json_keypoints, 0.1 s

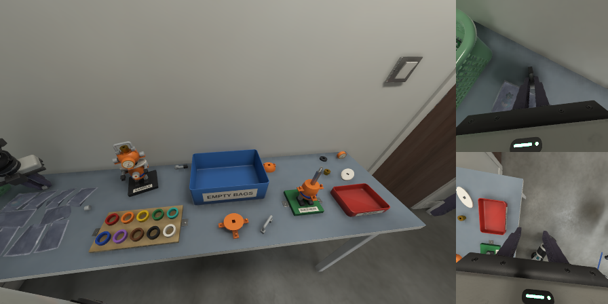R 421 -450 177, 0 0 -100, -94 -34 0, 58. L 360 845 18, 23 34 -91, 83 -56 0, 13. Base. Head 13 40. Camera 153 19 524, 75 17 -64, 23 -97 0
{"right": {"points": [421.0, -449.5, 297.1, 457.5, -436.4, 177.0, 384.2, -463.1, 177.2]}, "left": {"points": [333.2, 804.9, 128.0, 374.1, 836.1, 18.3, 346.6, 854.4, 18.2]}, "base": [0.0, 0.0, 0.000], "head": [0.230, 0.699]}

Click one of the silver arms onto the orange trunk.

{"left": {"points": [332.8, 804.0, 134.0, 368.4, 838.5, 24.3, 351.8, 849.7, 24.3]}}
